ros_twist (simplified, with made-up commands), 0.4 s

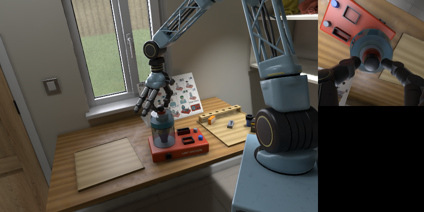R 584 -219 272, 1 0 -100, 40 92 0, 42, tips 0 -33 176, 30 125 157, 0 32 178, -30 125 157. Base. Camera 119 649 699, 44 -80 -40, -89 -44 -10

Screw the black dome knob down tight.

twist: {linear: {x: 0.000, y: 0.002, z: 0.000}, angular: {x: -0.02, y: -0.01, z: 1.77}}
gripper: {position: 0.042}
thumb: {thumb_x: 0.000, thumb_y: 0.000, thumb_z: 0.000}
index: {index_x: 0.000, index_y: 0.000, index_z: 0.000}
middle: {middle_x: 0.000, middle_y: 0.000, middle_z: 0.000}
ring: {ring_x: 0.000, ring_y: 0.000, ring_z: 0.000}
cmd_vel: {linear: {x: 0.000, y: 0.000}, angular: {z: 0.000}}
